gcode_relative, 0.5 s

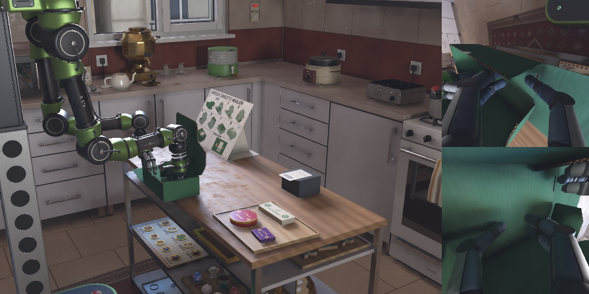R 466 -79 831, 2 53 -85, -4 85 53, 30, tips 0 -24 146, 12 23 146, -12 23 147. L 402 31 843, 2 -67 -74, -1 74 -67, 30, tips 0 24 145, 12 -22 147, -12 -23 146. Base. Camera -244 -1893 1631, 43 84 -32, 89 -46 0

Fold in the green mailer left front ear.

T1 G91 G1 X0.0 Y0.0 Z0.0 A0.0 B0.0 C0.0 S56.3
T2 G91 G1 X18.2 Y56.3 Z1.4 A0.0 B0.0 C0.0 S31.0
